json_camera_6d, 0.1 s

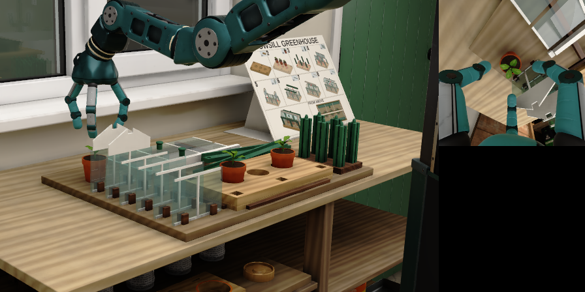R -261 -43 1485, -3 97 25, 88 14 -46, 79, tips 0 -48 152, 41 24 152, -41 24 152. Base. Camera 1380, 3 -97 -25
{"arm": {"position": [-0.261, -0.043, 1.485], "rotation": [0.479, -0.206, 0.853, 0.878, 0.145, -0.457], "gripper": 0.079, "thumb": [0.000, -0.048, 0.152], "index": [0.041, 0.024, 0.152], "middle": [-0.041, 0.024, 0.152]}, "base": [0.000, 0.000, 0.000]}

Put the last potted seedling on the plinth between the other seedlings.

{"arm": {"position": [-0.264, -0.030, 1.488], "rotation": [0.478, -0.207, 0.854, 0.878, 0.145, -0.457], "gripper": 0.079, "thumb": [0.000, -0.048, 0.152], "index": [0.041, 0.024, 0.153], "middle": [-0.041, 0.024, 0.152]}, "base": [0.000, 0.000, 0.000]}
